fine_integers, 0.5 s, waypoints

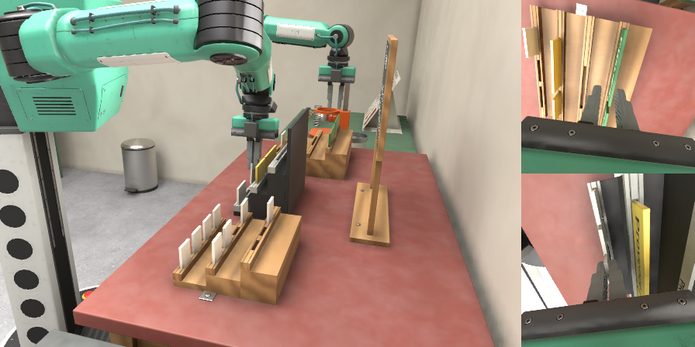R 497 -94 882, -5 -11 -99, 94 -34 -1, 4. L 776 206 979, -1 0 -100, 94 -34 0, 20. Base. Camera 436 -1063 1223, 8 93 -35, 100 -8 2
49721,-9435,88220,25201,17594,-1575,393,77631,20625,97925,-25719,-18018,104,1993,0,0,0

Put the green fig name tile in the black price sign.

49682,-9534,88342,25251,17645,-1391,0,79149,22113,95925,-25684,-18009,-102,1993,27,1,0
